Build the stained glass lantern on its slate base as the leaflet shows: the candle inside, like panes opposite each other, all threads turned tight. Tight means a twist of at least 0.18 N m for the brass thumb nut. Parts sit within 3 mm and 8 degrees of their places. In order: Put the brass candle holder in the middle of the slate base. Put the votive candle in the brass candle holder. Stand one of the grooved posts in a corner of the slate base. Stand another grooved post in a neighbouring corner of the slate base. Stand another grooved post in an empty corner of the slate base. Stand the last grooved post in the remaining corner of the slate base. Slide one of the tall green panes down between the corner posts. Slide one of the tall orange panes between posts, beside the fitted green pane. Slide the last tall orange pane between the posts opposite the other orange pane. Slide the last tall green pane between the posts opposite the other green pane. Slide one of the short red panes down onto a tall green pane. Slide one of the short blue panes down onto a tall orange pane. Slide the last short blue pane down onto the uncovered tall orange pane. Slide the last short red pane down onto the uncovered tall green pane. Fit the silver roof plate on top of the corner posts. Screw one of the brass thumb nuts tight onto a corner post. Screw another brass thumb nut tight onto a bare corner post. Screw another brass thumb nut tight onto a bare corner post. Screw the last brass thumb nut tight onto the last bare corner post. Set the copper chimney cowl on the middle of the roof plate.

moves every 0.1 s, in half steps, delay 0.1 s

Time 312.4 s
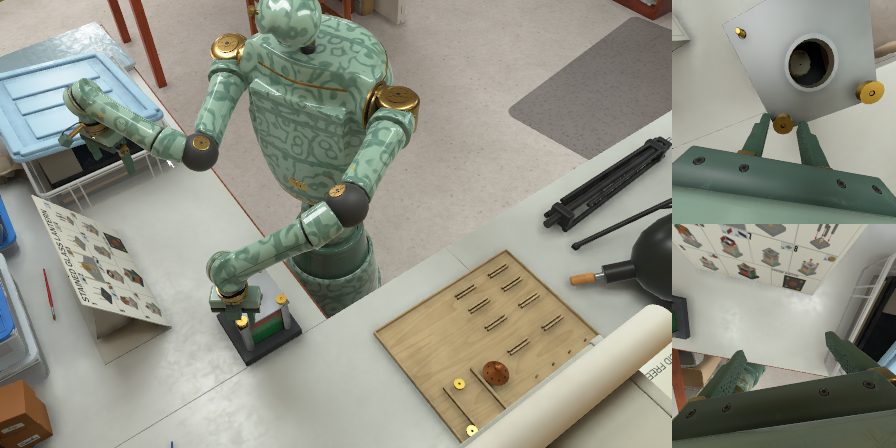C550 R344758518500600500413500549110e408732501 L433798422499600500598500518038e497718445

L499498503500390500500
L500498500500390500500
L502500499500390500500
L501500502498388501500
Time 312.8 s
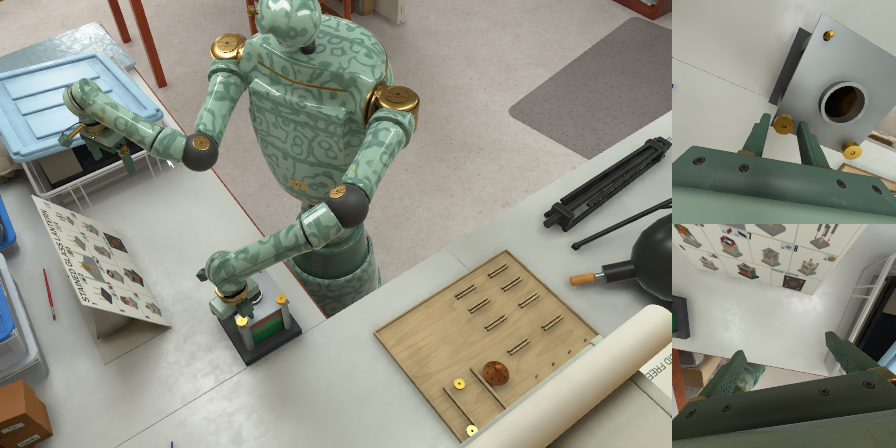C550 R344758518500600500413500549110e408732501 L433798422500600500554500584038e497719445

L501498502498388501500
L500498500501390502500
L500500500501390502500
L501500502500390500500
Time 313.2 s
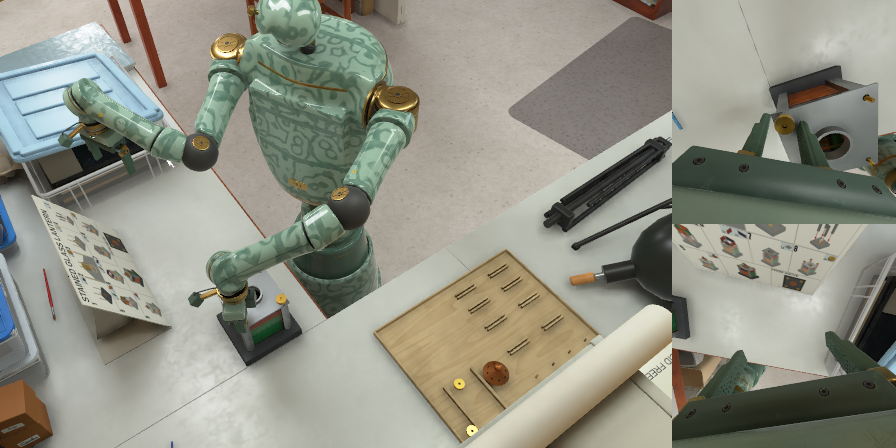C550 R344758518500600500413500549110e408732501 L433798422499600500474499596038e498720444

L501498502500390500500
L501498502500390500500
L498500501500390500500
L498500501500388500500
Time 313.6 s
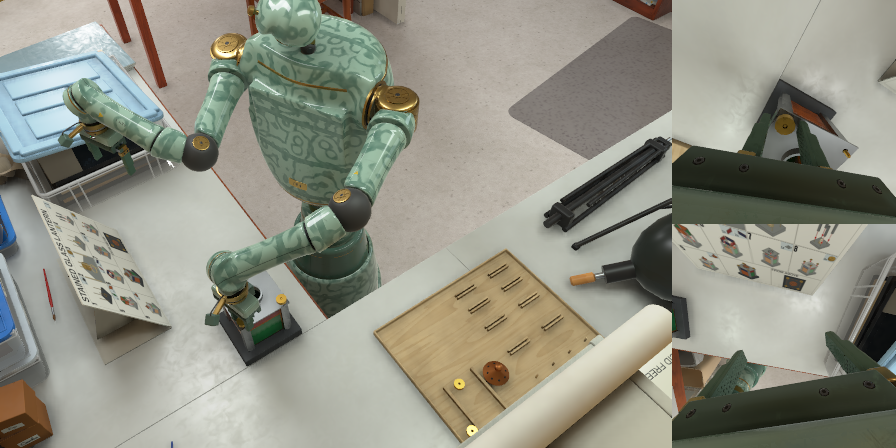C550 R344758518500600500413500549110e408732501 L433798422499600500411499546038e499722444

L501498502500390500500
L501498502500390500500
L501500502500388500500
L500500500500388500500
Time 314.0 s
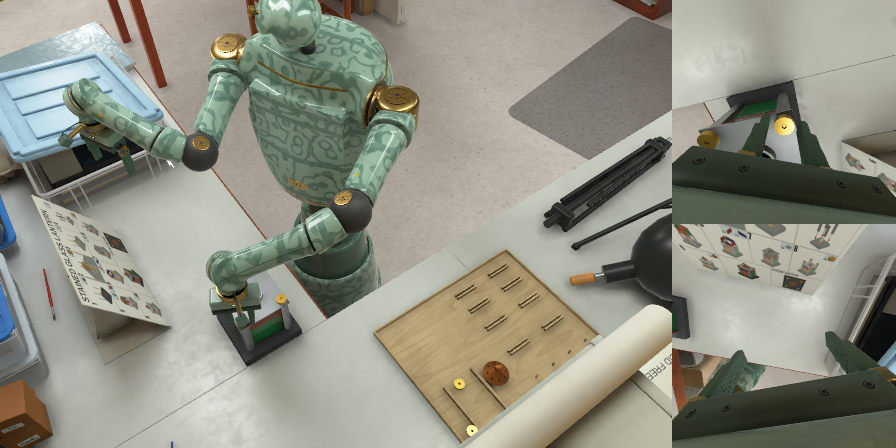C550 R344758518500600500413500549110e408732501 L433798422499600500406499466038e499723444

L500498500500390500500e504516499
L501498502500390500500
L501500502500390500500
L500498500500392500500
